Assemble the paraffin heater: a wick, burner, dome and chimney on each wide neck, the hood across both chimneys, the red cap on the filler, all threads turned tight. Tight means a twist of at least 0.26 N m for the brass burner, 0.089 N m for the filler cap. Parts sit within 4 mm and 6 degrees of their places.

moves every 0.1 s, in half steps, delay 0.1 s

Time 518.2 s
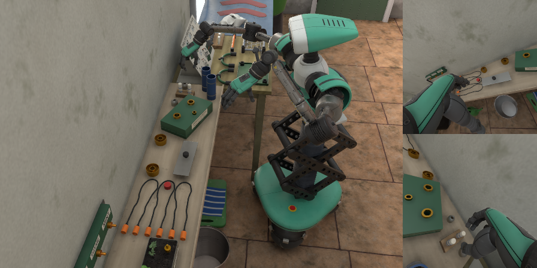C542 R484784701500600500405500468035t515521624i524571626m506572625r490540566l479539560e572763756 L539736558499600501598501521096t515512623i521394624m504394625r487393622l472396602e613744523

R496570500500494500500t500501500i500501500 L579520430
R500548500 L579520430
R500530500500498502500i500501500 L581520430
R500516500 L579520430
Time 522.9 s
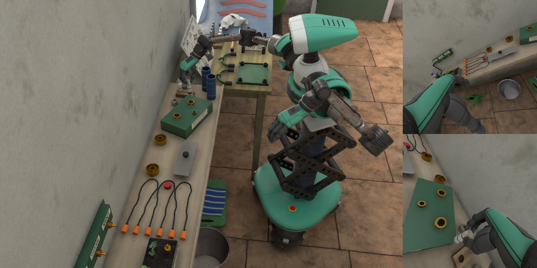C542 R483791679500600500407500462013t515534624i523561625m506562625r490541561l479540555e562767747 L578747524500600500598500520096t515512623i521394624m504394625r487393622l472396602e663756521

R505496423498502500500
R504504440
R504512464
R501514484
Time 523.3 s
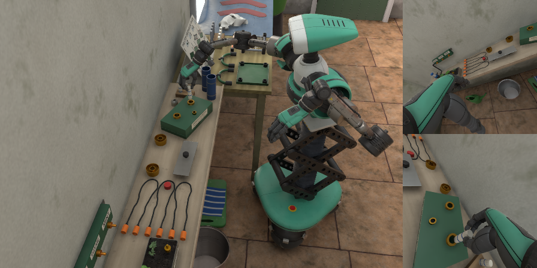C542 R484792666500600500407500463013t515534624i523561625m506562625r490541561l479540555e557767741 L578747524500600500598500520096t515512623i521394624m504394625r487393622l472396602e663756521

R500508496
hold
hold
hold
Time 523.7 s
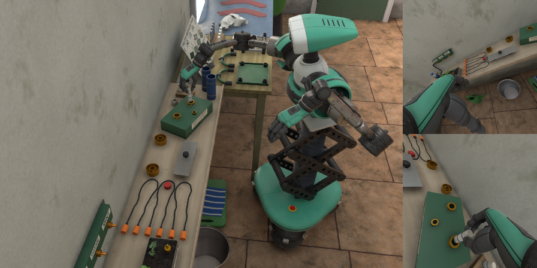C542 R484793665500600499407500463012t515534624i523561625m506562625r490541561l479540555e556767740 L578747524500600500598500520096t515512623i521394624m504394625r487393622l472396602e663756521

hold
R506504504498500502500
R511510507496506502500
R508510505496534502500
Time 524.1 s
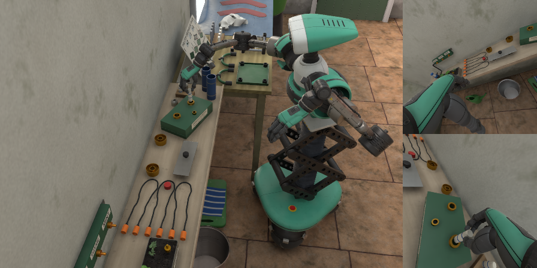C542 R485794666499600499407499464012t515534624i523561625m506562625r490541561l479540555e557768741 L578747524500600500598500520096t515512623i521394624m504394625r487393622l472396602e663756521

R504504500498562500500
R500502496500576500500
R500502496502580500500e469494450
R500504498502580500500 Le496504498
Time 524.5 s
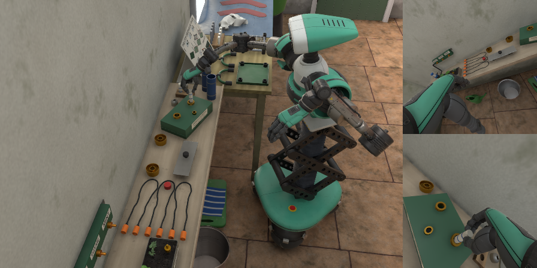C542 R485795666498600498400498508012t515534624i523561625m506562625r490541561l479540555e555769738 L578747524500600500598500520096t515512623i521394624m504394625r487393622l472396602e663756521

R500502500502570502500
R500504500502516500500
R500502500500456500500
R502504504500426500500
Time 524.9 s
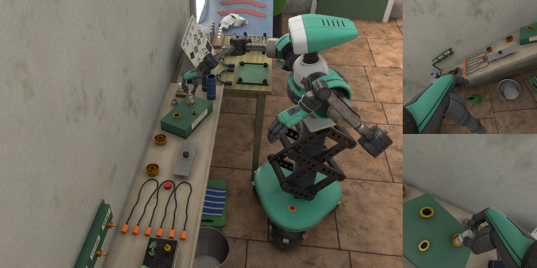C542 R485796665498600499404498528012t515534624i523561625m506562625r490541561l479540555e552769732 L578747524500600500598500520096t515512623i521394624m504394625r487393622l472396602e662756521

R502504504500418500500e534496556
R500504502500418500500
R498504500500424500500
R498508500500452500500
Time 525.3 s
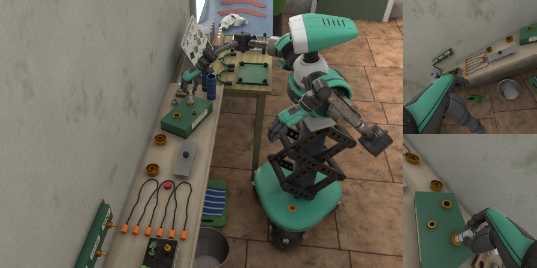C542 R485797666499600498403498477012t515534624i523561625m506561625r490541561l479540555e557768740 L578747524500600500598500520096t515512623i521394624m504394625r487393622l472396602e663756521

R500512500498482500500
R502520502
R502524500
R500526500
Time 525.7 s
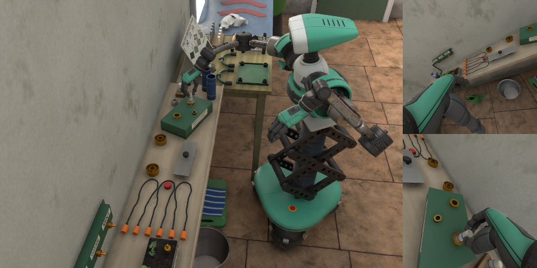C542 R485800666499600498407498463012t515534624i523561625m506561625r490541561l479540555e559770743 L578747524500600500598500520096t515512623i521394624m504394625r487393622l472396602e663756521

R500528500
R500526500
R500524500
R500518500
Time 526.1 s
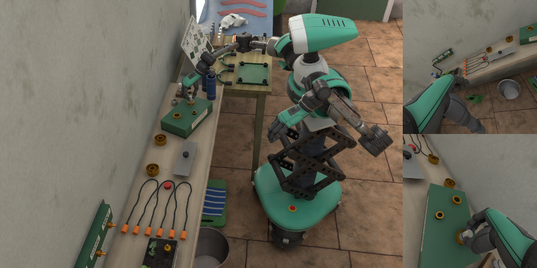C542 R485806666499600498407498463012t515534624i523561625m506561625r490541561l479540555e559772743 L578747524500600500598500520096t515512623i521394624m504394625r487393622l472396602e663756521

R500512500
hold
R500502500
hold
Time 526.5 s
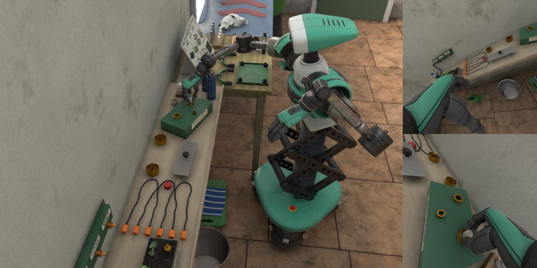C542 R485809666499600498407498463012t515534624i523561625m506561625r490541561l479540555e560773743 L578747524500600500598500520096t515512623i521394624m504394625r487393622l472396602e663756521

hold
Rt500501500m501500500
R500500500500498500500t500496500i501504500m500504500r500500502l500500501
Rt500491500i501508500m500508500l501498503
Rt500490500i501509500m500508500
Rt500492500r500500502l500499503
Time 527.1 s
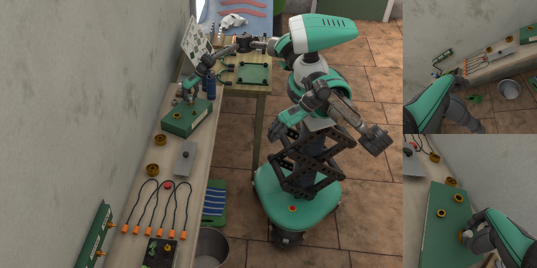C542 R485809666499600498407498463019t515531624i524565625m506565625r490541562l479540556e560773743 L578747524500600500598500520096t515512623i521394624m504394625r487393622l472396602e663756521

Rr500500502
R500496500
R500486500r500499501
R500476502r500499501
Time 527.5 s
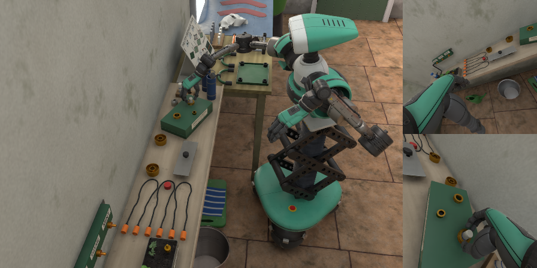C542 R485809666499600498407498463032t515523624i524571625m506570625r490541565l478539559e560773743 L578747524500600500598500520096t515512623i521394624m504394625r487393622l472396602e663756521

R497466512500504500500
R490460529500510500500
R478466556502516500500
R467476578502520500500e513480521
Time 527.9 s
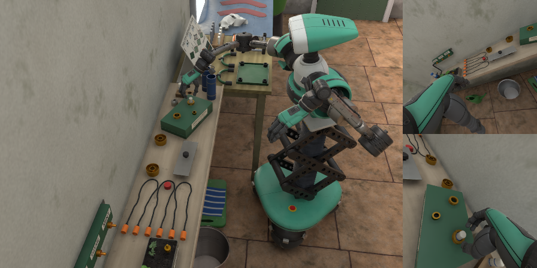C542 R484801670499600498406498467032t515523624i524571625m506570625r490540566l478539559e560770745 L578747524500600500598500520096t515512623i521394624m504394625r487393622l472396602e663756521

R462486593502522498500
R463494597502522498500
R462500593502522500500
R466504587502522500500
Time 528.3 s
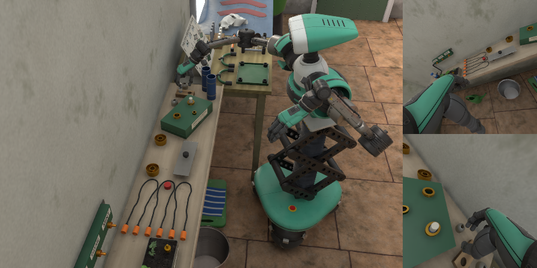C542 R476798690500600499402499483032t515523624i524571625m506570625r490540566l478539559e564768749 L578747524500600500598500520096t515512623i521394624m504394625r487393622l472396602e663756521

R471510572502518500500
R478514556502514500500
R486516533502510500500
R493514517500506500500
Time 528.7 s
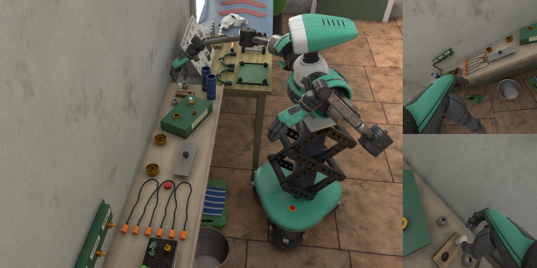C542 R470800703500600500400500494032t515523624i524571625m506570625r490540566l478539559e565768750 L578747524500600500598500520096t515512623i521394624m504394625r487393622l472396602e663756521

hold
R500502502
hold
hold
